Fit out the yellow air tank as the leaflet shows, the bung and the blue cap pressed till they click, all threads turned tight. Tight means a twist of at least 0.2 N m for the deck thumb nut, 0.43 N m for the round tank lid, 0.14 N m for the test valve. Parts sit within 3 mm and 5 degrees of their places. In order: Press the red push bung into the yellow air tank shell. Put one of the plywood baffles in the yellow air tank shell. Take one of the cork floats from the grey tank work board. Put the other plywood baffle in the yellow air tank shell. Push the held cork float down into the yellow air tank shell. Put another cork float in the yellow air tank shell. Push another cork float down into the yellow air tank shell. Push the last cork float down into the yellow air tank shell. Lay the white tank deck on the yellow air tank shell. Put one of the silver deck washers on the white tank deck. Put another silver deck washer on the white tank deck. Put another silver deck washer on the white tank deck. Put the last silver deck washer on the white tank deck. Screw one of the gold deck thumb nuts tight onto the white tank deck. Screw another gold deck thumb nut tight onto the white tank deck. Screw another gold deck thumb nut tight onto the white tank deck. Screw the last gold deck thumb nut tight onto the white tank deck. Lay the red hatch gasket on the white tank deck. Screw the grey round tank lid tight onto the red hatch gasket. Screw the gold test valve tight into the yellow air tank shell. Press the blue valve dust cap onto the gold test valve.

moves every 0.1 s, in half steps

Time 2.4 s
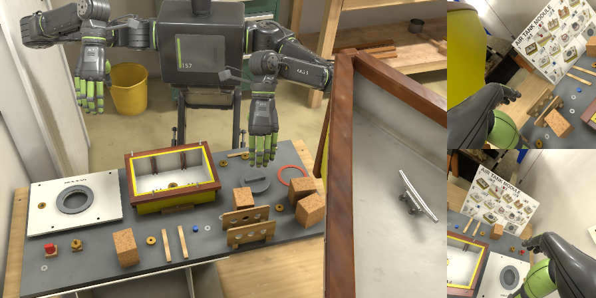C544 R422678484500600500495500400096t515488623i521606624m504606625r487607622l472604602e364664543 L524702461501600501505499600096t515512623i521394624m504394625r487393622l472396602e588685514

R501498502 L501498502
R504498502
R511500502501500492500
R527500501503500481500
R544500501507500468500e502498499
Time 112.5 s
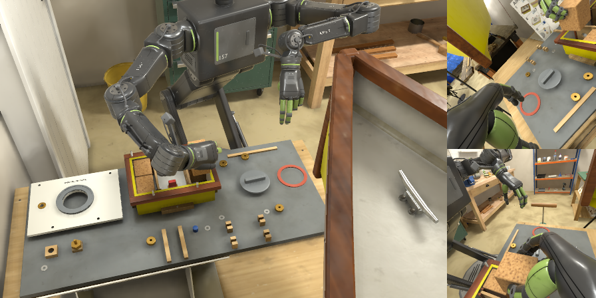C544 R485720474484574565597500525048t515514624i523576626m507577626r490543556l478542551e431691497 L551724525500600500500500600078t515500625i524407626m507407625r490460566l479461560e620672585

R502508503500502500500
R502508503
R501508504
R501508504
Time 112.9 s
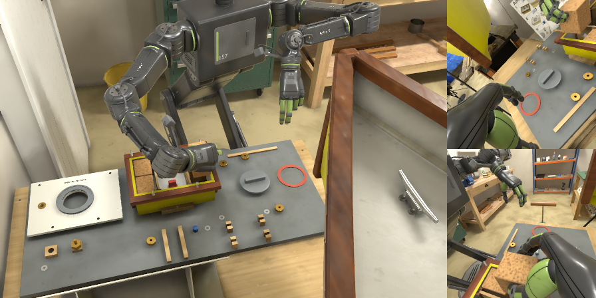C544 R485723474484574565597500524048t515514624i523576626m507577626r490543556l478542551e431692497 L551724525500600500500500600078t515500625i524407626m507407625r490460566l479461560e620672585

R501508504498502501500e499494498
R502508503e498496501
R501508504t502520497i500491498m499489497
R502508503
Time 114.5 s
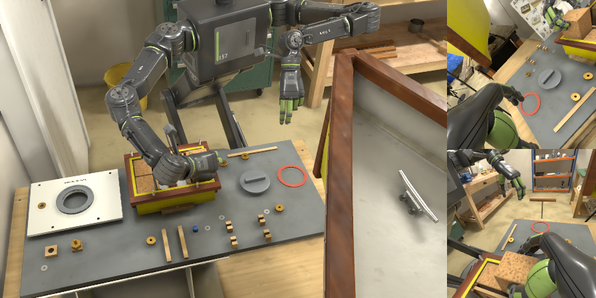C544 R485730474484575565597501523048t516514624i524576625m506576625r490543556l478542551e430694497 L551724525500600500500500600078t515500625i524407626m507407625r490460566l479461560e620672585

R501496504
hold
hold
R502494503
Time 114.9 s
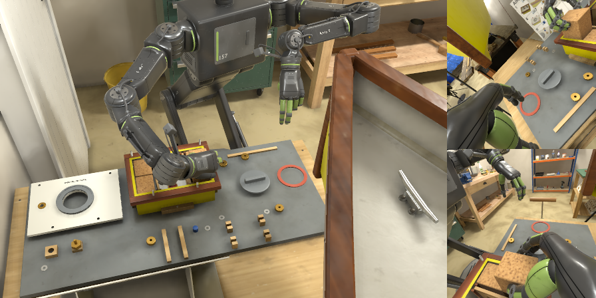C544 R485730474484575565597500523048t516514624i524576625m506576625r490543556l478542551e430694497 L551724525500600500501500600078t515500625i524407626m507407625r490460566l479461560e620672585

R501486504
R501476504
R500470503
R500470503
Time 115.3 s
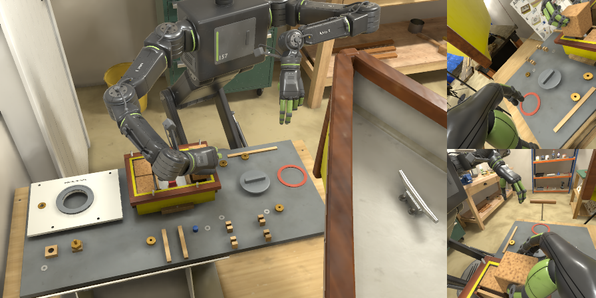C544 R485725475484575565597500523048t516514624i524576625m506576625r490543556l478542551e430693497 L551724525500600500501500600078t515500625i524407626m507407625r490460566l479461560e620672585

R501480502t500520497i499491499
hold
hold
hold
R501500504
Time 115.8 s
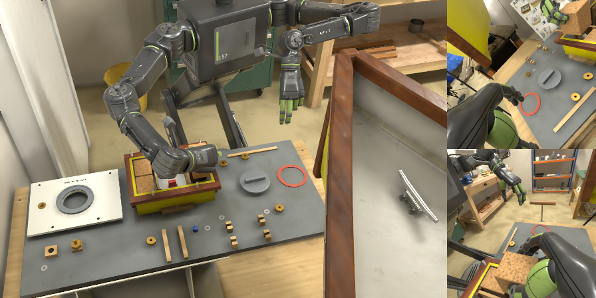C544 R485724474485575565597500523048t515514624i524576625m506576625r490543556l478542551e430692497 L551724525500600500500500600078t515500625i524407626m507407625r490460566l479461560e620672585

R501504504497498500500
R500506503496496498500
R501508502
R501508502499498498500
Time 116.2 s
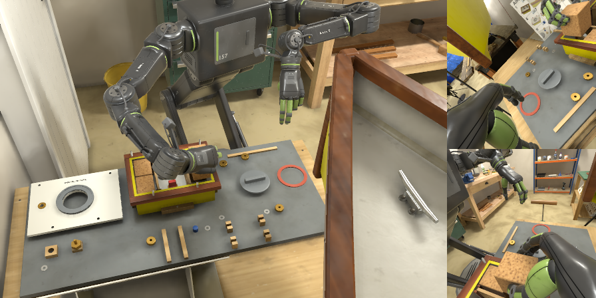C544 R485726474484576563597500525048t515514624i524576625m506576625r490543556l478542551e430693497 L551724525500600500500500600078t515500625i524407626m507407625r490460566l479461560e620672585

R502506503
R501506504
R501508504
R500508503
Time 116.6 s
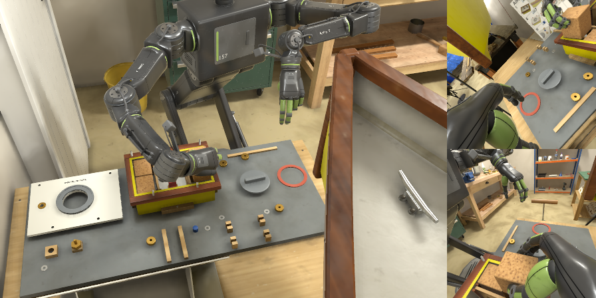C544 R485728474484576563597499525048t515514624i524576625m506576625r490543556l478542551e430694497 L551724525500600500500500600078t515500625i524407626m507407625r490460566l479461560e620672585

R501506502
R501506502
R502508503
R501508504
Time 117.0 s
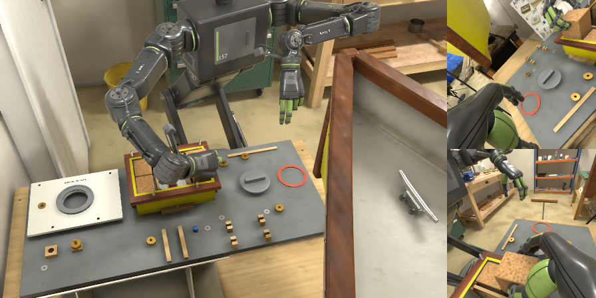C544 R485730474484576563597499525048t515514624i524576625m506576625r490543556l478542551e430695497 L551724525500600500501500600078t515500625i524407626m507407625r490460566l479461560e620672585

R500504503
hold
hold
R502500503
